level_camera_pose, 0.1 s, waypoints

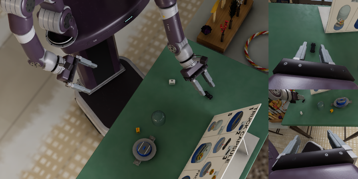R -298 1463 841, 75 66 -7, -24 18 -96, 94. L 157 1572 834, 50 68 -54, -74 1 -67, 44. Camera 1614, -7 88 47, 100 8 0
R425866460575566493476518404094 L539893459550568446426501433044

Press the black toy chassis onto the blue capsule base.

L540894457550567446426500432044
